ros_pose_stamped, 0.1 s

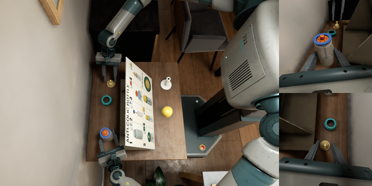R 631 -137 66, 3 41 -91, 100 -8 -1, 47. L 636 175 56, 30 -82 -50, -94 -34 0, 61. Base. Camera 501 321 1068, -4 -35 -94, -100 1 4
right_pose: {position: {x: 0.6309, y: -0.1374, z: 0.0660}, orientation: {x: -0.719, y: -0.663, z: -0.150, w: 0.143}}
right_gripper: {position: 0.0470}
left_pose: {position: {x: 0.6356, y: 0.1750, z: 0.0556}, orientation: {x: 0.708, y: -0.497, z: 0.410, w: 0.287}}
left_gripper: {position: 0.0610}
base: {forward: 0.0000, left: 0.0000, turn_left: 0.000}

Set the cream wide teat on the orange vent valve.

right_pose: {position: {x: 0.6310, y: -0.1374, z: 0.0470}, orientation: {x: -0.719, y: -0.663, z: -0.151, w: 0.143}}
right_gripper: {position: 0.0400}
left_pose: {position: {x: 0.6357, y: 0.1747, z: 0.0552}, orientation: {x: 0.708, y: -0.497, z: 0.411, w: 0.287}}
left_gripper: {position: 0.0545}
base: {forward: 0.0000, left: 0.0001, turn_left: 0.000}
